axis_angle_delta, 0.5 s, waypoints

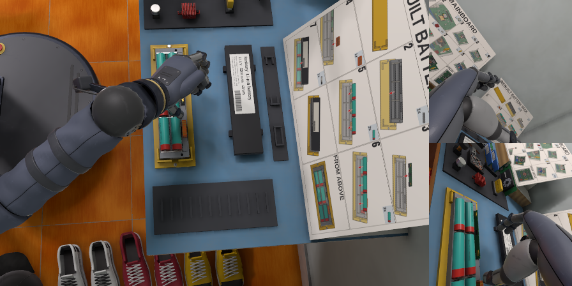R 551 -222 60, 36 2 -93, 45 88 19, 78, tips 15 2 125, 24 94 125, 6 95 125, -10 41 65, -22 39 59. L 503 59 348, 46 -89 6, -89 -46 3, 96, tips 15 12 123, 21 -106 124, 4 -106 125, -13 -107 122, -28 -104 102. Base. Camera 538 -544 808, 7 28 -96, 100 -3 7

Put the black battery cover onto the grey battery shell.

right position: 6.0 0.2 0.1; rotation: 0.22 0.33 -0.92 37.9; gripper: 8.2; thumb: 0.0 -0.3 0.0; index: 0.0 0.2 0.0; middle: 0.0 0.0 0.0; ring: 0.0 0.0 0.1; little: 0.0 0.0 0.0
left position: 0.0 0.0 0.0
base: 0.0 0.0 0.0
